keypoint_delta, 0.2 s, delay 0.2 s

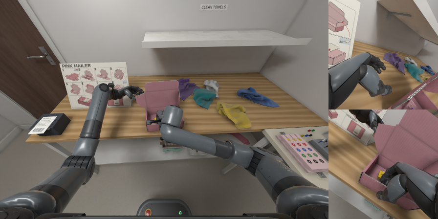R -25 505 369, -14 99 -2, -13 0 99, 26, tips 16 25 124, 25 68 125, 6 68 124, -14 68 121. L -154 442 553, 89 46 -8, -7 -4 -100, 49, tips 17 -14 124, 27 -80 125, 6 -80 124, -16 -80 121. Base. Head 0 46. Camera 563, 0 72 70, 100 0 0

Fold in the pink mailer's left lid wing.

R500500500498500505500500496t500504500i500498500m500498500r500498500 L500500499500499497500500506t500500500i500500500r500500500 E499500
